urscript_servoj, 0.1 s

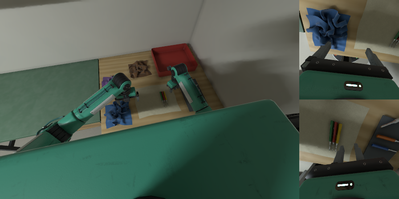R joints 13 16 -13 93 18 -101 -12, 535 -282 94, 0 -1 -100, 43 -90 1, 31. L joints 34 19 -60 100 39 -101 62, 478 46 150, -1 0 -100, 0 -100 0, 110. Torso joints 840. Base. Head -12 62. Camera 118 -14 832, 45 -10 -89, -21 -98 0
servoj([0.2190, 0.2817, -0.2192, 1.6219, 0.3155, -1.7701, -0.2163]) # right
rq_move(182) # right
servoj([0.5929, 0.3287, -1.0529, 1.7491, 0.6864, -1.7599, 1.0803]) # left
rq_move(0) # left
set_torso([0.840])
set_base([0.000, 0.000, 0.0000])
set_head([-0.2152, 1.0893])

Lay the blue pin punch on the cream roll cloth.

servoj([0.2221, 0.3544, -0.2291, 1.6245, 0.3887, -1.7554, -0.3736]) # right
rq_move(173) # right
set_base([0.000, 0.000, -0.0001])
